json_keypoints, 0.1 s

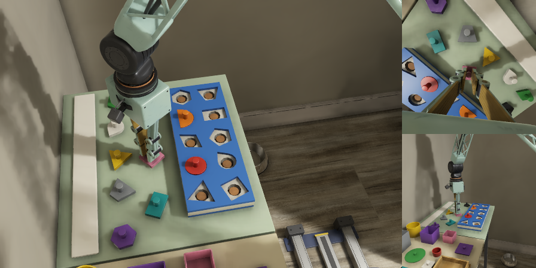R 661 -478 822, 0 0 -100, 59 -81 0, 16. Camera 639 133 1644, -11 -61 -79, -98 19 0
{"arm": {"points": [660.9, -477.8, 941.5, 650.2, -463.2, 821.6, 671.2, -492.1, 821.5]}}

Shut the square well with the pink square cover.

{"arm": {"points": [659.9, -477.7, 949.5, 650.6, -464.7, 829.6, 668.8, -490.2, 829.5]}}
